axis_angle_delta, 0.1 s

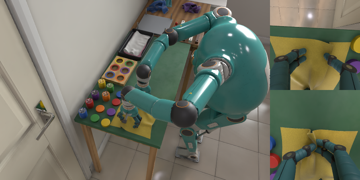R 386 270 14, 0 1 -100, -100 -1 0, 0, tips 0 -6 140, 12 8 143, -12 4 144. L 403 427 18, -1 0 -100, 100 0 -1, 46, tips 0 32 146, 12 -31 147, -12 -31 146. Base. Camera 181 1010 1009, 21 -62 -76, -94 -33 1

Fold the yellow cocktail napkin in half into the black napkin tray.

right position: 0.1 -0.1 -0.3; rotation: -0.83 -0.45 -0.33 0.2; thumb: 0.0 1.9 -1.1; index: 0.0 -1.7 -0.8; middle: 0.0 -2.0 -1.0
left position: 0.5 0.0 -0.1; rotation: -0.41 -0.87 -0.28 0.1; gripper: 4.6; thumb: 0.0 0.0 -0.1; index: 0.0 0.0 0.0; middle: 0.0 0.0 0.0
base: 0.0 0.0 0.0
